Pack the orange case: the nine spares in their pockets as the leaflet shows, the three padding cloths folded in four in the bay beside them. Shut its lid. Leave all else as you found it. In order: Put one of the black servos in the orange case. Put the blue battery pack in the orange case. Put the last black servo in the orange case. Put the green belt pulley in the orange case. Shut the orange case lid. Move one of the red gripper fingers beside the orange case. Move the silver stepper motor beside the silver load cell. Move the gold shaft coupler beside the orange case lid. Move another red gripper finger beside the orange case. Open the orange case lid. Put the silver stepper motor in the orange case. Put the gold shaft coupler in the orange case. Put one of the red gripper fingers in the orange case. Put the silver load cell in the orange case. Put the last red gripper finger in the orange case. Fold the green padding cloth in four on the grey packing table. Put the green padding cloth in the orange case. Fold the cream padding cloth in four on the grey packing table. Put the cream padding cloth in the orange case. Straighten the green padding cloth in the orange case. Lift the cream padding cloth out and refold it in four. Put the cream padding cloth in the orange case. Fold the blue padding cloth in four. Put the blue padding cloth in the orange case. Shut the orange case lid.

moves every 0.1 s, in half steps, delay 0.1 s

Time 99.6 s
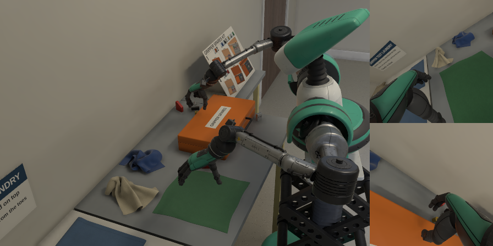C531 R499730675502600502413501549056t515511624i524582625m506582625r490541566l479539559e595663696 L497712517499600500597501477096t515512623i521394624m504394625r487393622l472396602e578661447

R493498596498460501500
R494498598500460500500
R493498599500460500500
R492502595500462503500e504502502
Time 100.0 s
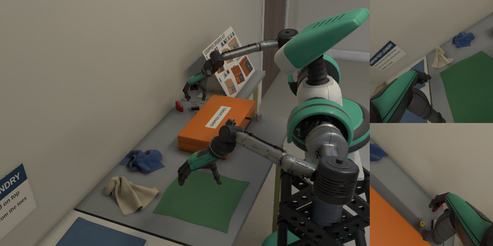C531 R498730695502600501403502523056t515511624i524582625m506582625r490541566l479539559e604668699 L497712517499600500597501477096t515512623i521394624m504394625r487393622l472396602e578661447

R493506589500464503500
R495512575500470500500
R497524558500478500500
R496534538500484500500
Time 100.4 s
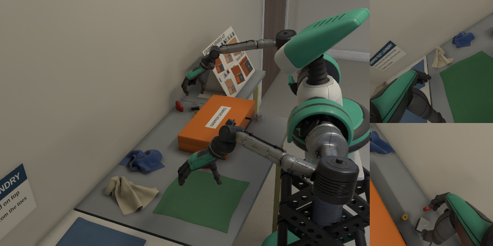C531 R497732711502600500400502501056t515511624i524582625m506582625r490541566l479539559e602669698 L497712517499600500597501477096t515512623i521394624m504394625r487393622l472396602e578661447

R498540524
R499536511
R500528503
R500516500
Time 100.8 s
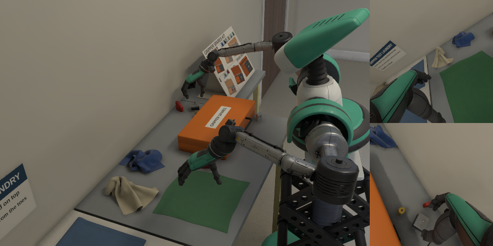C531 R496739716502600500400502496056t515511624i524582625m506582625r490541566l479539559e598671698 L497713517499600500597501477096t515512623i521394624m504394625r487393622l472396602e578661447

R500506500
hold
hold
R502504499
R502510499
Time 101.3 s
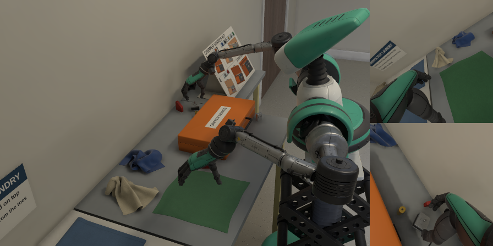C531 R496740716501600500400501496056t515511624i524582625m506582625r490541566l479539559e598672698 L497712517499600500597501477096t515512623i521394624m504394625r487393622l472396602e578661447

R501518502
R501524502500500503500
R501528502
R501530502
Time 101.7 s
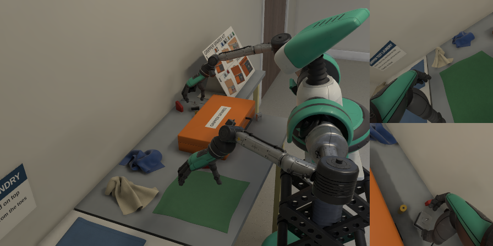C531 R496745716501600500400501496056t515511624i524582625m506582625r490541566l479539559e598673698 L497713517499600500597501477096t515512623i521394624m504394625r487393622l472396602e578661447

R501528502
R501526502
R500520500
R500514500
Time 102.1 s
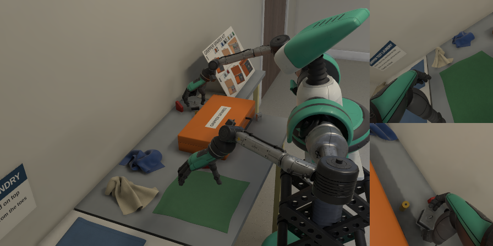C531 R497750717500600500400500496056t515511624i524582625m506582625r490541566l479539559e597674698 L497712517499600500597501477096t515512623i521394624m504394625r487393622l472396602e578661447

hold
hold
hold
R500500500t500506500i500495500m500495500
hold
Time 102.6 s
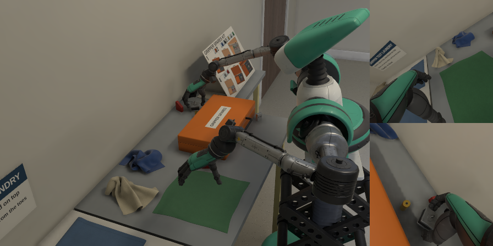C531 R497751716500600500400500496056t515511624i524582625m506582625r490541566l479539559e596675698 L497712517499600500597501477096t515512623i521394624m504394625r487393622l472396602e578661447

Rt500506500i500495500
Rt500504500i500495500m500495500
Rt500504500i500496500
Ri500496500m500496500
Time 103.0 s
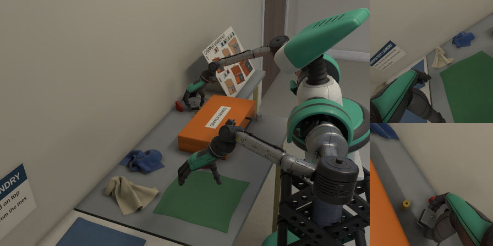C531 R497752716500600500400500496043t515518624i524576625m506576625r490541566l479539559e596675697 L497712517499600500597501477096t515512623i521394624m504394625r487393622l472396602e578661447

Rt500504500i500499500m500495500
Rt500499500m501500500
Rt501507499i499497500m500497499r500500499
Rt501515497i499493499m500494498r500500497l500500498
Rt502520495i499491498m499491497l501500497
Rt501518496i499491498r500500497
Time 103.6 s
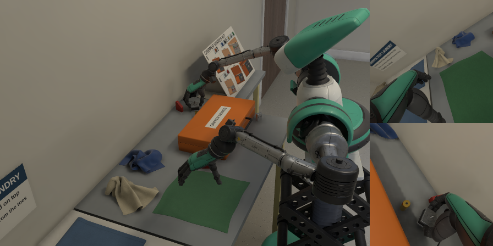C531 R497752716500600500400500496038t515521624i523574625m506573625r491541564l479539558e596675698 L497712517499600500597501477096t515512623i521394624m504394625r487393622l472396602e578661447

Rt501519496i499490498m499489497r499500497l501501497
hold
Rr500500497l500500498
Rr500501497l500500498
hold
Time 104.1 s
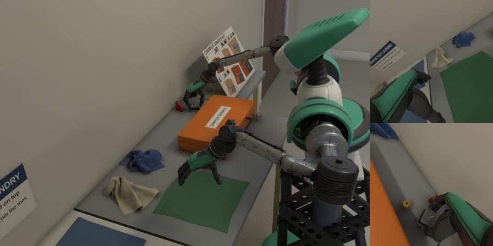C531 R497752716500600500400500496037t515521624i523573625m506573625r490540560l479539555e596675697 L497712517499600500597501477096t515512623i521394624m504394625r487393622l472396602e578661447

hold
R500490500m500490497r500501498l500501498e500490500
R500480500
R500464500
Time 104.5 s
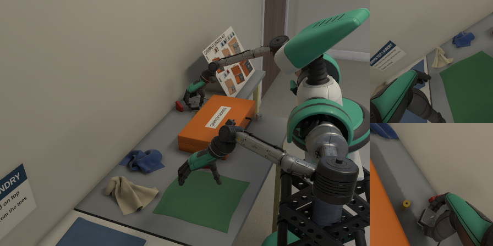C531 R497751717501600500400501496037t515521624i523573625m506573625r490541558l479540553e596675698 L497713517499600500597501477096t515512623i521394624m504394625r487393622l472396602e578661447

R502452499r499501499l500501499
R502436499
R502428499
R506428498500498500500
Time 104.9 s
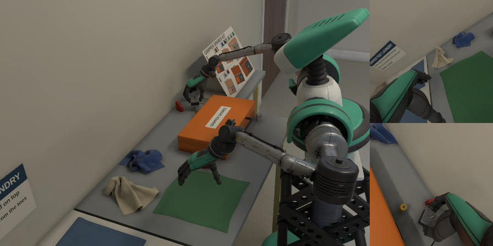C531 R497743716500600500400500496037t515521624i523573625m506573625r490543556l478541551e599672698 L497712517499600500597501477096t515512623i521394624m504394625r487393622l472396602e578661447

R512436493500496500500
R527448486500492500500
R545462480500490500500
R564476471500486500500
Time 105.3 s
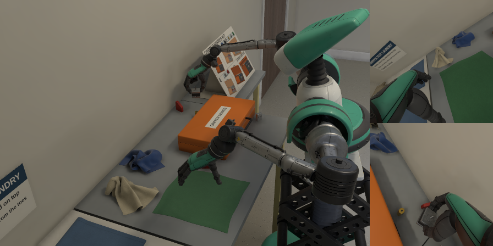C531 R499730715500600500400500493037t515521624i523573625m506573625r489543556l478541551e604670699 L497713517499600500597501477096t515512623i521394624m504394625r487393622l472396602e578661447

R576488464500482500500
R584496461500480500500
R585498460499480498500
R588500460499480498500
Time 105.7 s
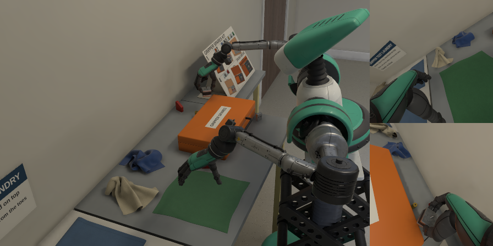C531 R513727709499600500402499482037t515521624i523573625m506573625r489543556l478541551e619674699 L497713517499600500597501477096t515512623i521394624m504394625r487393622l472396602e578661447

R587500459499478498500e577536481
R588502457499478498500
R587500459499478498500
R589502459499480498500
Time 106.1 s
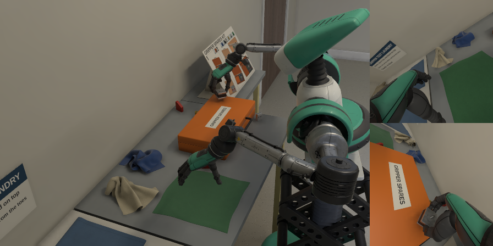C531 R530727700499600500405499468037t515521624i523573625m506573625r489543556l478541551e635682696 L497712517499600500597501477096t515512623i521394624m504394625r487393622l472396602e578661447

R587500459499480498500e570536464
R588502457499478498500e567538459
R587500459499478498500e564532456
R587500459499480498500e563526451
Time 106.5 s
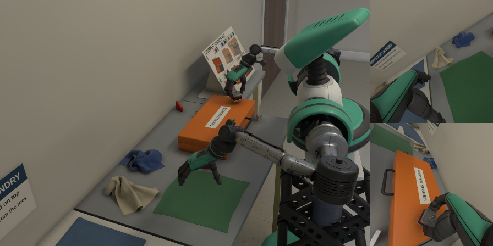C531 R548727692499600500411500455037t515521624i523573625m506573625r489543556l478541551e649689688 L497712517499600500597501477096t515512623i521394624m504394625r487393622l472396602e578661447

R587500459499480498500e558524448
R588500457499478498500e559524442
R588500457499478498500e552520440
R587502459500478497500e554516436
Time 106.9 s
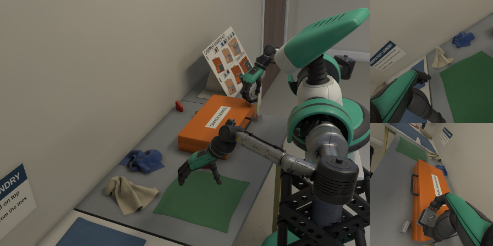C531 R565727683499600500418499443037t515521624i523573625m506573625r489543556l478541551e662694677 L497712517499600500597501477096t515512623i521394624m504394625r487393622l472396602e578661447

R585502460500480497500e549514432
R576510464498482497500e544500439
R564518468498484497500e548462448
R546534477499488498500e543410467
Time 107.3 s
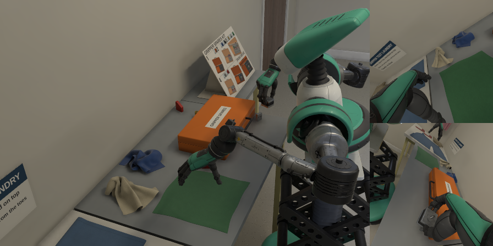C531 R582728675499600501426500433037t515521624i523573625m506573625r489543556l478541551e672697663 L497712517499600500597501477096t515512623i521394624m504394625r487393622l472396602e578661447

R527546486499492498500t500519495i500491498l500501500e531386488
R512560493e509404508
R503566498e495432519
R500562500e485456524
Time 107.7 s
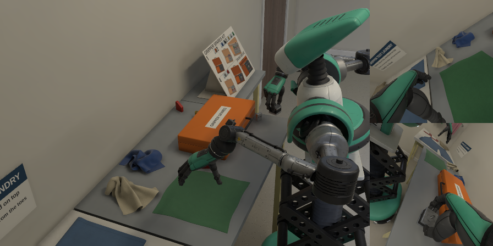C531 R588737672500600500430500428037t514521624i524573625m506573625r489543556l478542551e678679660 L497712517499600500597501477096t515512623i521394624m504394625r487393622l472396602e578661447

R501550502e487464523
R500536500e488484517
R500522500e495494509
R500510500e498500504
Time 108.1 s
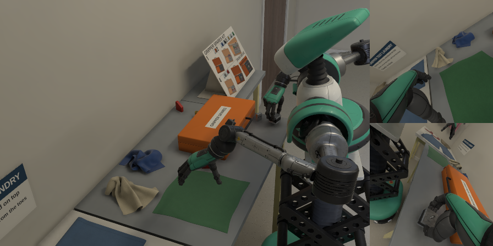C531 R589748672501600500430500428037t514521624i524573625m506573625r489543556l478542551e676672665 L497712517499600500597501477096t515512623i521394624m504394625r487393622l472396602e578661447

hold
Rt502520496m500491498
hold
hold
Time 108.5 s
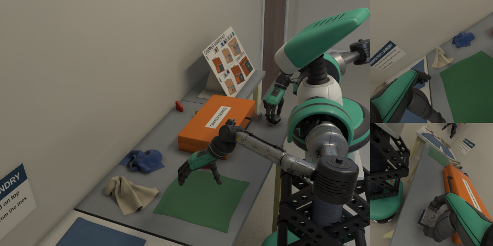C531 R589750672501600500430500428037t514521624i524573625m506573625r489543556l478542551e675672665 L497712517499600500597501477096t515512623i521394624m504394625r487393622l472396602e578661447

hold
hold
R500500500
R499502498t503519496m499490497
R499506498
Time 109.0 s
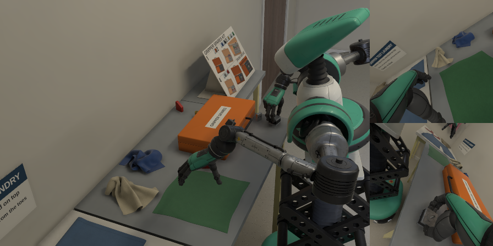C531 R589750672501600500430500428037t514521624i524573625m507573625r489543556l478542551e675672665 L497712517499600500597501477096t515512623i521394624m504394625r487393622l472396602e578661447

R499506498498500501500
R499508498
R500498500500500500500
hold
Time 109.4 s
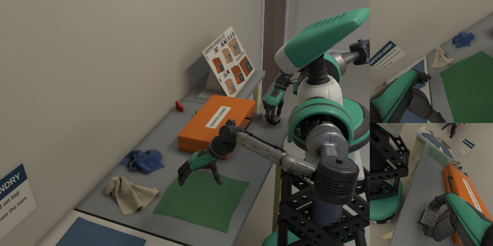C531 R588751672500600500430500428037t515521624i524572625m506572625r489543556l478542551e675672666 L497712517499600500597501477096t515512623i521394624m504394625r487393622l472396602e578661447

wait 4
Rt501510498i499496500m500495499
Rt501500500i500499500m500499500
Rt500499500i500501500m500501500
Rt500498500i500501500m500502500
Rt500498500i500502500m500502500
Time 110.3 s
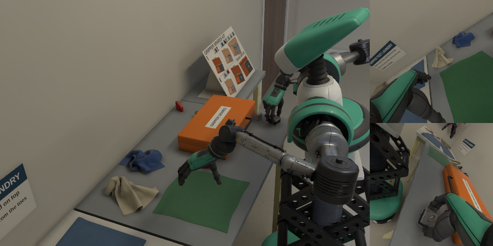C531 R588751672500600500430500428040t515519625i524574625m506574625r489543556l478542551e675672666 L497712517499600500597501477096t515512623i521394624m504394625r487393622l472396602e578661447

Rt500498500i500503500m500503500
Rt500492500i500508500m500508500r500499502l501498502
Rt500493500m500507500r500498506l500499503
Rt500495500r500499505l501498505
Rr500499503l500499503
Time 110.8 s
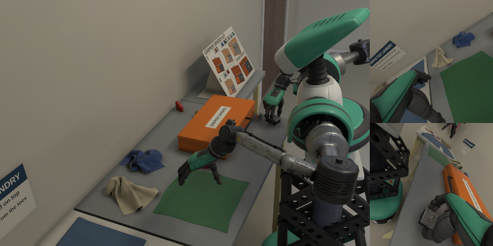C531 R588751672500600500430500428053t515512625i524581625m506581625r490542558l478541553e675672666 L497712517499600500597501477096t515512623i521394624m504394625r487393622l472396602e578661447

Rr500500502l501498504
Rr500500502
Rr500501503l501499503
Rr500500502
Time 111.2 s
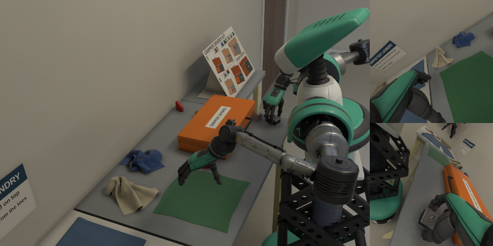C531 R588751672500600500430500428057t515511625i524582625m506582625r490541563l478539557e675672666 L497712517499600500597501477096t515512623i521394624m504394625r487393622l472396602e578661447

Rr500500502
Rl500501501
Rr500499501
hold
R503492500
R503482500
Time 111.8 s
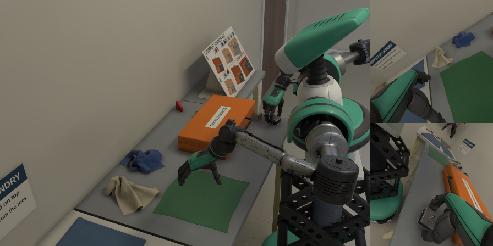C531 R588751672500600500430500428057t515511625i524582625m506582625r490540566l478539560e675672666 L497712517499600500597501477096t515512623i521394624m504394625r487393622l472396602e578661447

R502468499
R500454500
R500440500
R498434501t500503500i500497500m500497500
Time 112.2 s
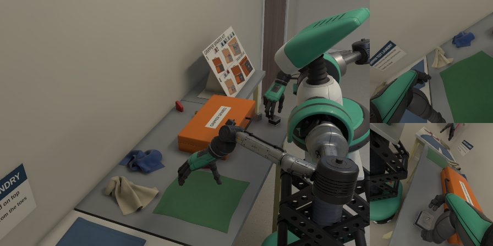C531 R588743672500600500430500428057t515511625i524582625m506582625r490540566l478539560e676671663 L497712517499600500597501477096t515512623i521394624m504394625r487393622l472396602e578661447

R490438503t500508500i500491500m500491500
R475448507t500501500i500499500m500499500
R454462513t500507499i500497500m500497499l501500499
R438476518t500501500i500498500m500498500l501500500
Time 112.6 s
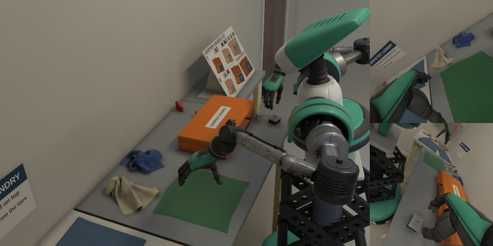C531 R585731673500600500430500428048t515515625i524578625m506578625r490540566l478539560e677669663 L497712517499600500597501477096t515512623i521394624m504394625r487393622l472396602e578661447

R421488523t500504500i500495500m500495500e440512576
R413494524t500504500i500495500m500496500
R407496526i500496500m500497500
R405498525t500505499m500497499
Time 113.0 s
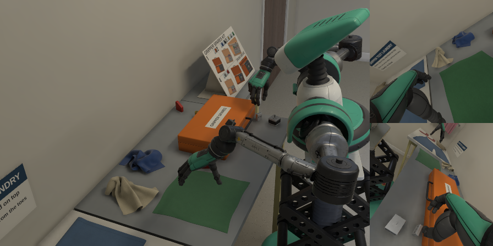C531 R569729677501600499430500428039t515520624i524573625m506573625r490540566l479539559e666671677 L497713517499600500597501477096t515512623i521394624m504394625r487393622l472396602e578661447

R406498525501498502500t501512498i499494499m500493499r500501498l500500498
R406498525t500501500i500499500m500499500r500500501l500499500
R407500526t500506499i499496499m500497499r500500499l500500499
R407500526t499495501i500503501m500503501r500500501l500500501
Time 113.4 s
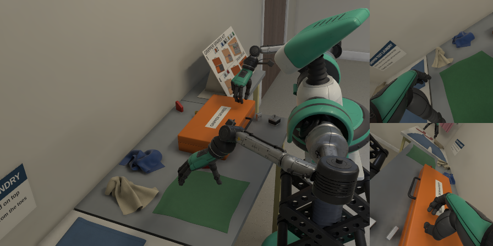C531 R550729683501600499431500427028t516526623i523569625m506569625r490540565l479539559e648672691 L497712517499600500597501477096t515512623i521394624m504394625r487393622l472396602e578661447

R407498526
R407498526
R407498526
R407498526
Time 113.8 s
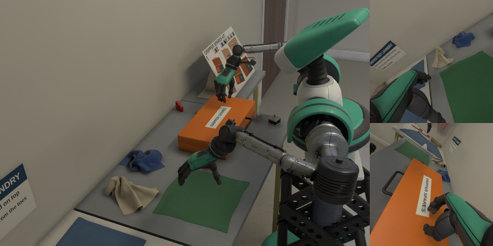C531 R531729688501600499431500427033t515523624i523571626m506571625r490540566l478539559e630674698 L497712517499600500597501477096t515512623i521394624m504394625r487393622l472396602e578661447

R408498528
R410500527
R413504524e408502495
R417508523501498502500
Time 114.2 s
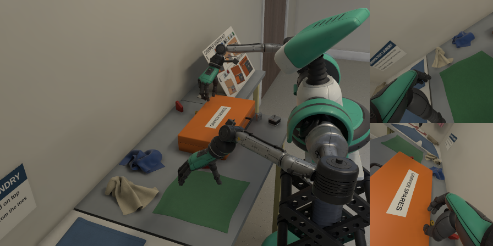C531 R513729693501600499431500427034t515523624i523571626m506571625r490540566l478539559e611677699 L497712517499600500597501477096t515512623i521394624m504394625r487393622l472396602e578661447

R433514521
R449528516
R469536512
R483538508
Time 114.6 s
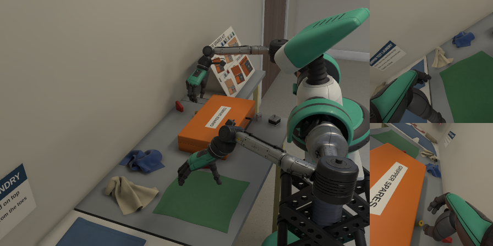C531 R500733697501600499432500427034t515523624i523571626m506571625r490540566l478539559e595678697 L497713517499600500597501477096t515512623i521394624m504394625r487393622l472396602e578661447

R495532504
R498520501
R498510501
hold
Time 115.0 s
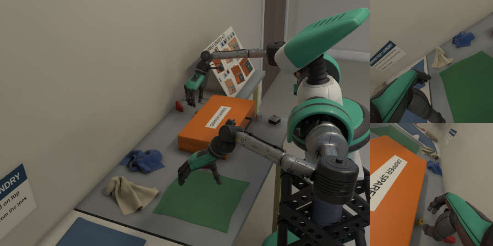C531 R498739697500600500432500427034t515523624i523571626m506571625r490540566l478539559e592680696 L497712517499600500597501477096t515512623i521394624m504394625r487393622l472396602e578661447

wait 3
R503498500
hold
hold
R500498500
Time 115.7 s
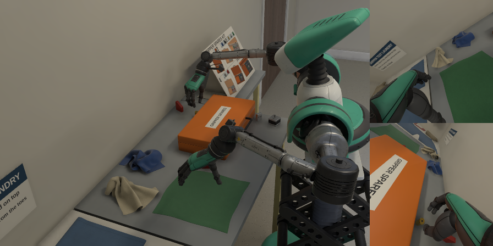C531 R498739698500600500432500427034t515523624i523571626m506571625r490540566l478539559e592680696 L497712517499600500597501477096t515512623i521394624m504394625r487393622l472396602e578661447

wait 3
R500502500
R500506500
R500510500
R500512500499498498500
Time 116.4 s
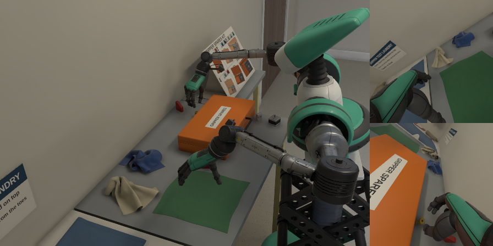C531 R498740698500600500432500427034t515523624i523571626m506571625r490540566l478539559e592680696 L497712517499600500597501477096t515512623i521394624m504394625r487393622l472396602e578661447

R500512500
R500512500
R500512500
R500512500500498500500
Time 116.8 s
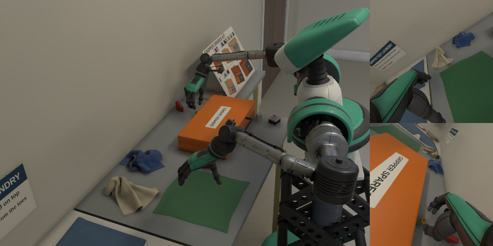C531 R498742698501600500433500426034t515523624i523571626m506571625r490540566l478539559e591681696 L497713517499600500597501477096t515512623i521394624m504394625r487393622l472396602e578661447

R500512500
R500512500
R500512500
R500510500500498500500
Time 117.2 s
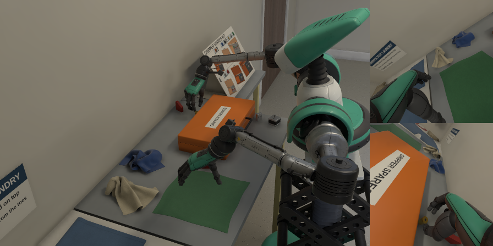C531 R498745698501600500433500426034t515523624i523571626m506571625r490540566l478539559e590682695 L497713517499600500597501477096t515512623i521394624m504394625r487393622l472396602e578661447

R500510500
R500512500
R500512500
R500512500500498500500
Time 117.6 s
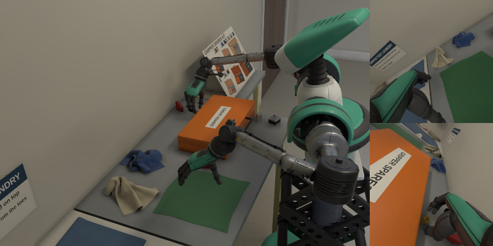C531 R498747698501600499434500425034t515523624i523571626m506571625r490540566l478539559e589683695 L497712517499600500597501477096t515512623i521394624m504394625r487393622l472396602e578661447

R500510500
R500512500
R500512500
R500512500502498499500
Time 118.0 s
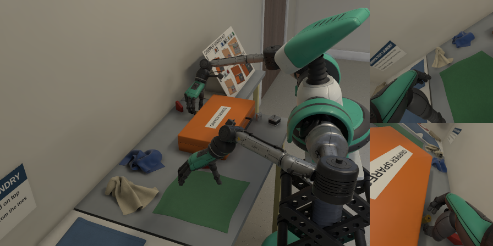C531 R498750698501600499435500424034t515523624i523571626m506571625r490540566l478539559e588684695 L497712517499600500597501477096t515512623i521394624m504394625r487393622l472396602e578661447

R500510500
R500508500
R500504500
hold
